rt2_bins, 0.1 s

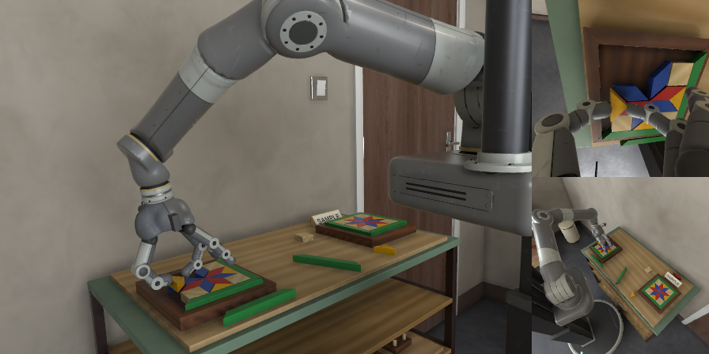R 388 507 867, 4 -16 -99, 25 -95 16, 22, tips 0 -25 158, 30 111 167, 0 20 161, -30 110 168. Base. Camera -400 635 1182, 91 -39 -14, -40 -92 -5

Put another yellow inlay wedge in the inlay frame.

0 128 128 126 128 128 128 243 128 128 128 128 128 128 128 128 128 128 128 128 128 128 128
